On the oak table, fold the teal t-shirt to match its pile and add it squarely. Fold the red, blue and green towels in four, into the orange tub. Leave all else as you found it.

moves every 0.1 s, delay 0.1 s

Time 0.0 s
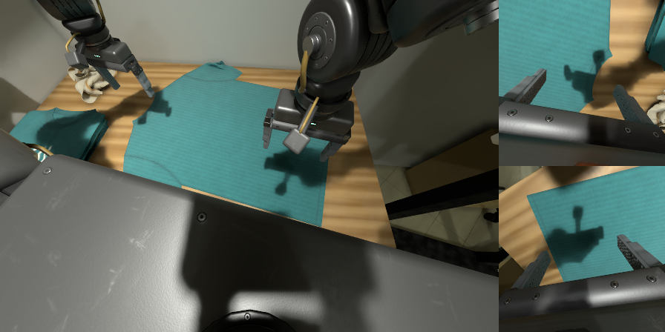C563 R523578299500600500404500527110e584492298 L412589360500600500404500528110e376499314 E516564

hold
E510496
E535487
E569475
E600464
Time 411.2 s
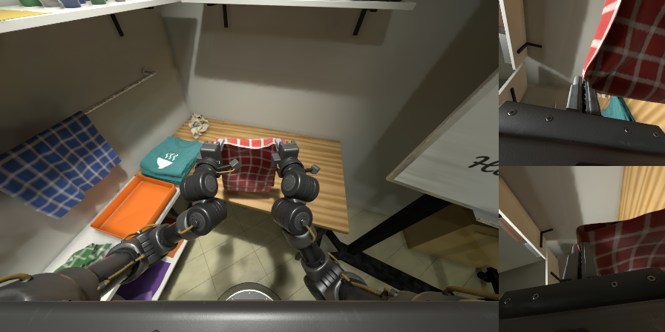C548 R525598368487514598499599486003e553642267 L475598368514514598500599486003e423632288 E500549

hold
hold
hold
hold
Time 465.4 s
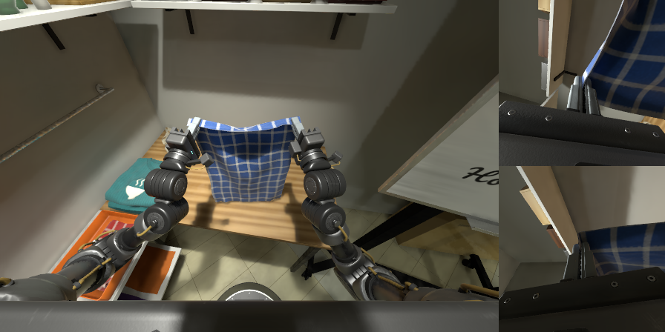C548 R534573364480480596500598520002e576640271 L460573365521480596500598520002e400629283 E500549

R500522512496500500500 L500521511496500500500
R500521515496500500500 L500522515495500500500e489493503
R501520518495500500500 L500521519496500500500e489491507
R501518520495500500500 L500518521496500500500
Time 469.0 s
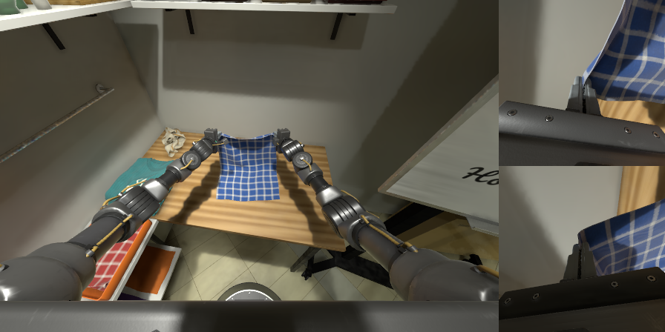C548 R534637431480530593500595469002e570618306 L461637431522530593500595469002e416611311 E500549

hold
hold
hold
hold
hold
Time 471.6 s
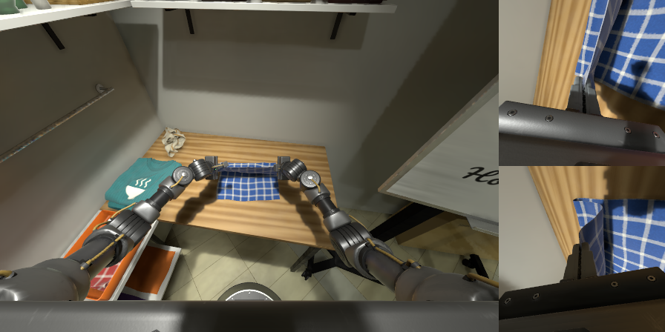C548 R535669399480569569499571429002e575631289 L460669399521569569500571429002e409623296 E500549

R500518477493500500500 L500518477493500500500
R500519478493500500500 L500519478493500500500e504510488
R499519480493500500500 L500519480493500500500e508511487
R499520480493500500500 L500520480493500500500e508510488
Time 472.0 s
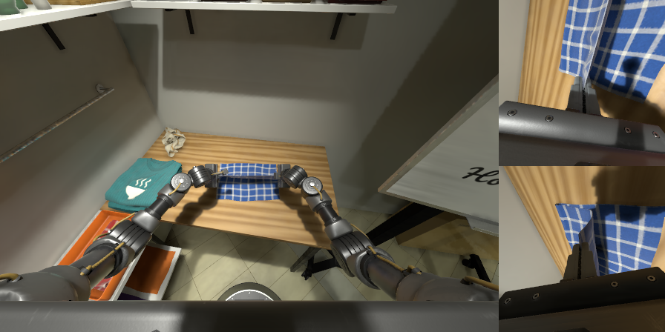C548 R535676389480575562499564423002e575634284 L460676390521575562500564423002e410628290 E500549

R500520481493500500500 L500521481493500500500
R500521482493500500500 L500520482493500500500
R500520483493499500500 L500520483493500500500
R500519485493500500500 L500519485493500500500
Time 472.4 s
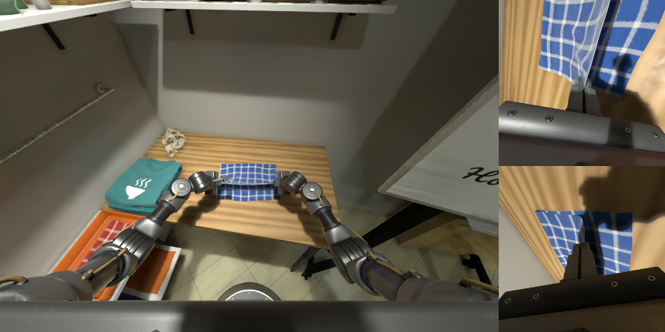C548 R535684382480581555499556417002e575636281 L460684382521581555500556417002e412631286 E500549

R501518487493500500500 L500518487494500500500
R500517488494500500500 L500517488494500500500
R500516489494500500500 L500517488494500500500
R500516490494500500500 L501516490494500500500
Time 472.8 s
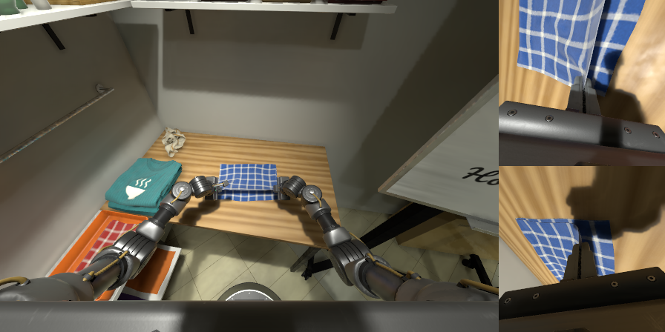C548 R535692376479585548499549413002e573637280 L460692377521585548500549413002e414633285 E500549

R500513492495500500500 L500513492495500500500
R500509494 L500509495497500500500
R500505497498500500500 L500505497498500500500
hold
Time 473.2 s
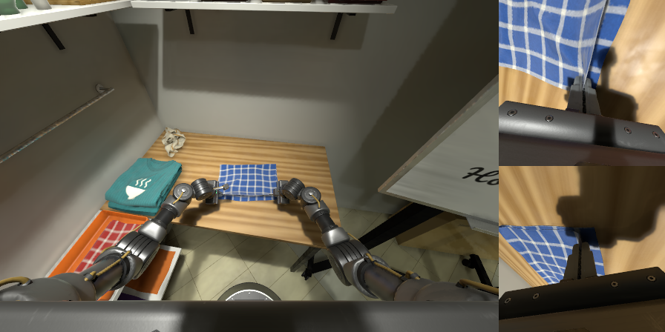C548 R535697373479588542499543410002e572637279 L460697374521588542500543410002e416633285 E500549

L500499500
hold
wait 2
R501500496 L500500496
R501500493501500500510 L501500493500500500510
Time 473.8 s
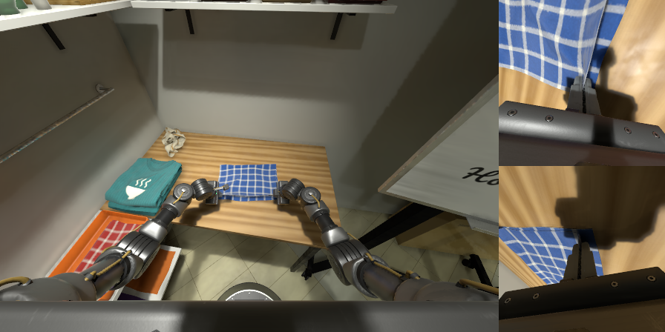C548 R535698373479589541499542409002e572637280 L460698373521589541500542409002e416633285 E500549

R501500492500500500508 L501500492500500500508
R500499493500500500512 L500499494500500500517
R500499495 L499500495
R500500494500500500514 L500500494500500500510
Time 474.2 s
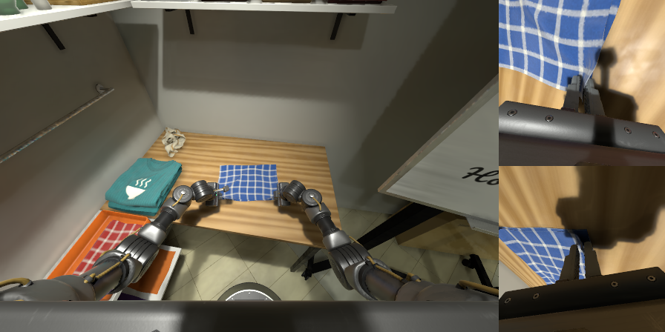C548 R535697370479588542499542409010e573638277 L460697371521588541500543410014e415634283 E500549

R500499488 L500499487e501508485
R500498481500500500504 L500498480500500500504e503512477
R500497476 L500497476500501501500e500511475
R499495477500500499500 L501495479501502501500
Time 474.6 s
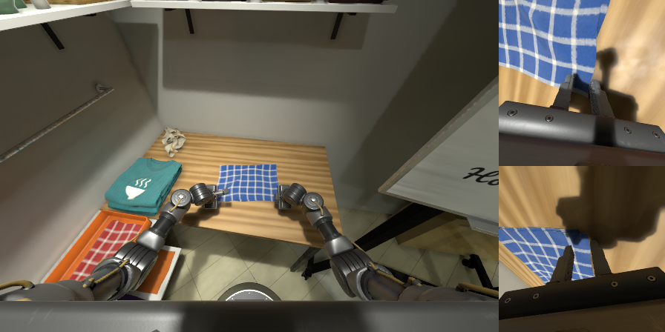C548 R535697365479589542499542409028e574640272 L460697366521589541500542409028e415637277 E500549

R499488483499502499500 L501487488502506503500
R497480491499503498500 L501480497503510505500
R497477498498503498500 L502478503504513506500
R497481500498503498497 L502481505504514507497
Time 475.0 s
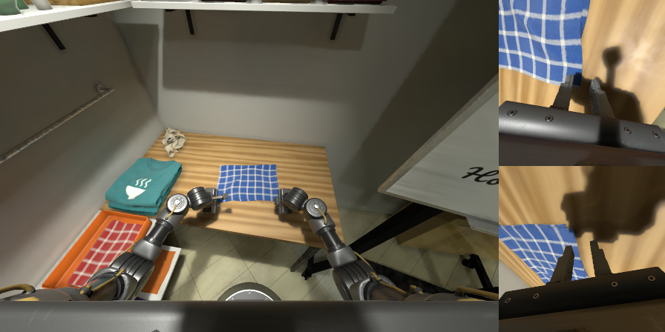C548 R534692359482589542498542409028e574642266 L461692361521588542491545411028e414638273 E500549

R498487502498504498500 L502486508504515507500
R498491504498504497500 L502491511504516508500
R497494507498504497500 L503495514505517508500
R497496510498505497496 L502496517505517508496
